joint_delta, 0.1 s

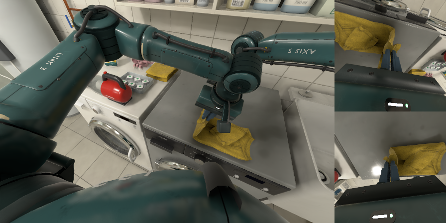R joints 109 19 -112 84 -71 67 68, 519 -39 135, 9 14 -99, -13 -98 -15, 4. L joints 102 8 -98 102 85 -90 87, 413 -20 137, 27 13 -95, 10 98 16, 5. Torso joints 389. Base. Head 18 47. Camera 105 24 466, 65 21 -74, 31 -95 0

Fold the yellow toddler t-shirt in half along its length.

R501514501509501499495496 L502484500489501494504495 B500500500
